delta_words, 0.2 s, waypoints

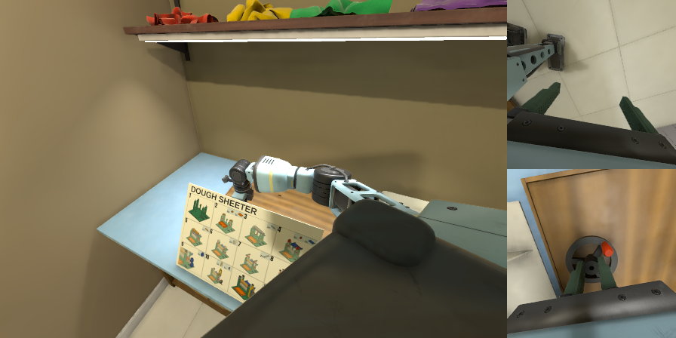R -46 588 504, 0 100 -1, 32 1 95, 24. L -258 1030 -282, 1 100 -1, -83 0 -55, 110. Base. Camera 1447, 0 59 81, 100 0 0

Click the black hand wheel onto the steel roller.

R right 2 up 23 near 3 tipnear 2 cw 3 tipleft 2 close 24 L right 0 B500500500
